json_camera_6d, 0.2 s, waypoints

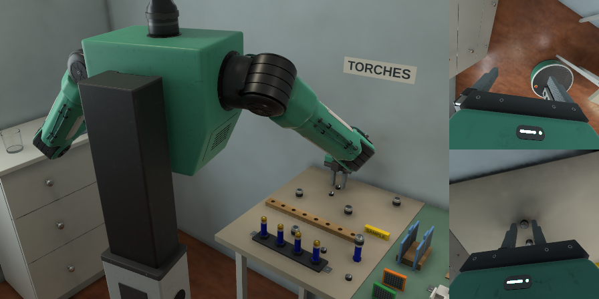R 442 135 1645, 3 90 44, 75 27 -60, 32. L -367 -76 1705, 4 90 44, 89 17 -42, 110. Base. Camera 1661, -4 -90 -44
{"right": {"position": [0.442, 0.135, 1.645], "rotation": [0.658, -0.354, 0.664, 0.752, 0.270, -0.601], "gripper": 0.032}, "left": {"position": [-0.367, -0.076, 1.705], "rotation": [0.454, -0.405, 0.794, 0.890, 0.170, -0.423], "gripper": 0.110}, "base": [0.000, 0.000, 0.000]}

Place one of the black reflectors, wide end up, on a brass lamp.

{"right": {"position": [0.443, 0.141, 1.648], "rotation": [0.664, -0.353, 0.659, 0.747, 0.274, -0.605], "gripper": 0.032}, "left": {"position": [-0.366, -0.076, 1.705], "rotation": [0.454, -0.406, 0.793, 0.890, 0.170, -0.423], "gripper": 0.110}, "base": [0.000, 0.000, 0.000]}
